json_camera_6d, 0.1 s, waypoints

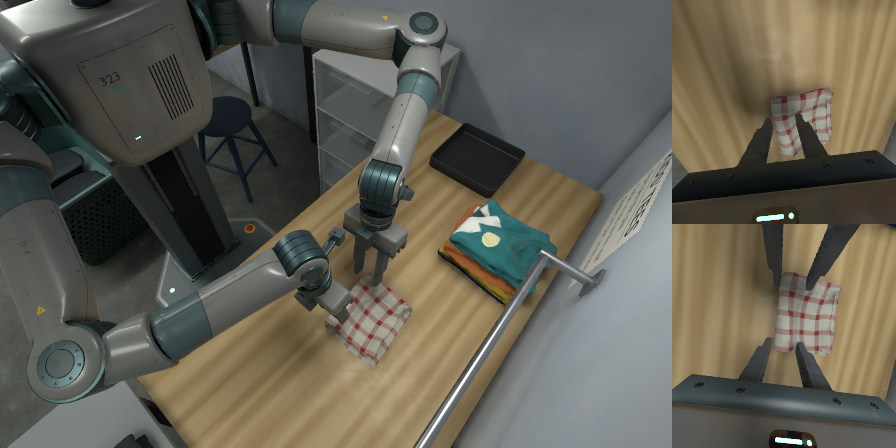R -5 186 788, 19 51 84, 73 49 -47, 45. L 74 114 837, -3 73 68, 75 47 -46, 43. Base. Camera 1608, 0 -57 -82
{"right": {"position": [-0.005, 0.186, 0.788], "rotation": [0.652, -0.705, 0.280, 0.733, 0.491, -0.471], "gripper": 0.045}, "left": {"position": [0.074, 0.114, 0.837], "rotation": [0.656, -0.500, 0.565, 0.754, 0.468, -0.461], "gripper": 0.043}, "base": [0.000, 0.000, 0.000]}

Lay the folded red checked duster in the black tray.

{"right": {"position": [-0.010, 0.183, 0.791], "rotation": [0.651, -0.705, 0.280, 0.734, 0.492, -0.467], "gripper": 0.045}, "left": {"position": [0.069, 0.112, 0.840], "rotation": [0.656, -0.501, 0.564, 0.754, 0.471, -0.458], "gripper": 0.043}, "base": [0.000, 0.000, 0.000]}
